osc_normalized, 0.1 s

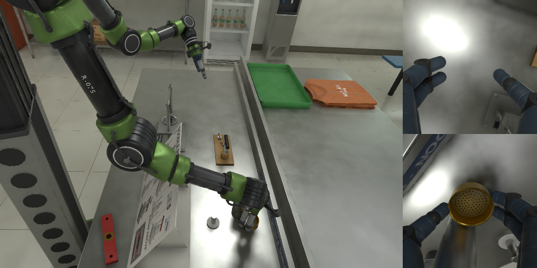R 532 -338 46, 3 2 -100, -84 -54 -3, 53, tips 0 -35 145, 12 35 147, -12 35 147. L 621 399 233, 35 -5 -94, -12 -99 0, 63, tips 0 41 145, 12 -39 147, -12 -39 147. Base. Camera 144 -761 853, 30 71 -63, 93 -35 5

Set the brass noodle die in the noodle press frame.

[0.030, -0.027, 0.139, -0.035, -0.064, 0.050, 0.40, 0.000, 0.000, 0.000, 0.000, 0.000, 0.000, 0.000, 0.000, 0.000, 0.000, 0.000, 0.000, 0.000, 0.000, 0.000, -0.01, 0.000, 0.000, 0.000, 0.000, 0.000, 0.000, 0.000, 0.000, 0.000, 0.000, 0.000, 0.000]
